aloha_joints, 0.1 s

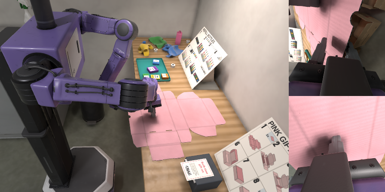R joints 91 11 57 89 -85 -64 7, 491 -2 866, 21 2 -98, 97 10 21, 0. L joints 99 -19 28 119 -112 -100 110, 372 62 855, 79 8 -60, -60 -7 -80, 50. Torso joints 845. Base. Camera 341 -711 1632, 10 74 -66, 100 -6 7
[1.724, -0.330, 0.495, 2.075, -1.947, -1.738, 1.919, 0.53, 1.593, 0.184, 0.993, 1.557, -1.484, -1.110, 0.120, 0.00, 0.845, 0.000, 0.000, 0.000]

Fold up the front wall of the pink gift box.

[1.726, -0.248, 0.528, 2.094, -1.960, -1.814, 1.890, 0.53, 1.587, 0.181, 0.992, 1.549, -1.487, -1.106, 0.115, 0.00, 0.845, 0.000, 0.000, 0.000]
